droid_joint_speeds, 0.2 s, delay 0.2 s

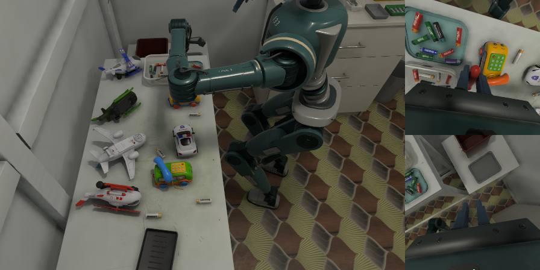R joints 96 89 -83 138 -96 78 41, 370 -307 927, 43 8 -90, 17 -99 -1, 18. L joints 88 40 -89 105 -90 91 -88, 440 148 848, -2 1 -100, -45 89 2, 16. Torso joints 287. Base. Camera 7 968 1614, 24 -57 -79, -92 -39 0

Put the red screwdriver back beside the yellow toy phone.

[0.00, 0.00, 0.00, 0.00, 0.00, 0.00, 0.00, 0.83, -0.03, 0.02, -0.02, 0.00, -0.08, -0.06, -0.03, 0.88, 0.000, 0.000, 0.000, 0.00]
